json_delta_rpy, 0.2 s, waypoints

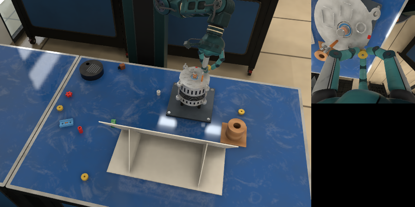R 353 384 175, -1 0 -100, -97 22 1, 21, tips 0 -19 152, 15 9 151, -17 10 152. Base. Camera 1214 387 981, -61 -16 -78, -24 97 -1

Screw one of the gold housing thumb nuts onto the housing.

{"arm": {"position": {"x": -0.1, "y": 0.2, "z": 0.9}, "rotation": {"roll": -0.3, "pitch": -0.4, "yaw": -17.0}, "grip": 0.04, "thumb": {"thumb_x": 0.0, "thumb_y": 1.0, "thumb_z": -1.0}, "index": {"index_x": -2.0, "index_y": -1.0, "index_z": -1.0}, "middle": {"middle_x": 3.0, "middle_y": -2.0, "middle_z": -1.0}}}
